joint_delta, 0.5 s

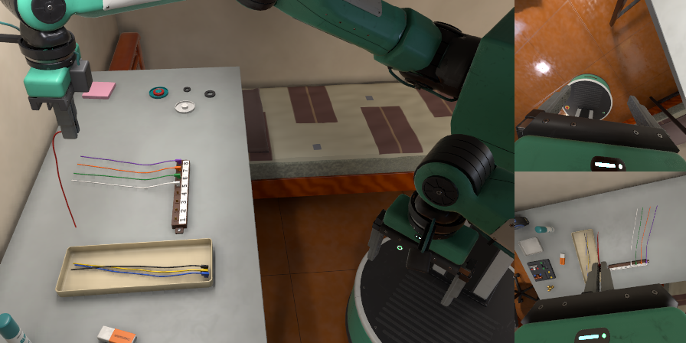R joints -53 139 42 44 120 -92 38, 705 -577 287, 5 -6 -100, -71 -71 1, 4. L joints 90 9 -77 98 -88 103 -91, 497 -66 150, 0 0 -100, 0 -100 0, 110. Torso joints 490. Camera 926 -6 702, -56 -47 -69, -65 76 1

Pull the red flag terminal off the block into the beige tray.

R429566555430495500520496 L500499500500500500501500
